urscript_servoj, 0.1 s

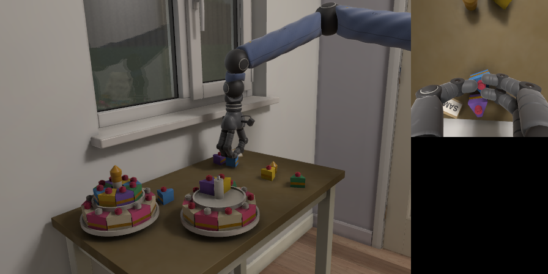R joints 113 50 -127 98 -68 12 73, 783 -429 42, 1 2 -100, 47 88 3, 6, tips 0 -15 158, 15 13 159, -15 13 159. Torso joints 591. Base. Camera 595 790 441, 23 -94 -25, -97 -23 -4
servoj([1.9713, 0.8812, -2.2210, 1.7040, -1.1813, 0.2028, 1.2713])
rq_move(245)
set_thumb([0.000, -0.015, 0.158])
set_index([0.015, 0.013, 0.159])
set_middle([-0.015, 0.013, 0.159])
set_torso([0.591])
set_base([0.000, 0.000, 0.0000])

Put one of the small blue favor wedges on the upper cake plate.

servoj([2.0114, 0.8723, -2.2241, 1.7164, -1.2024, 0.2303, 1.2774])
rq_move(251)
set_thumb([0.000, -0.013, 0.157])
set_index([0.015, 0.012, 0.159])
set_middle([-0.015, 0.011, 0.158])
set_base([0.000, 0.000, -0.0002])
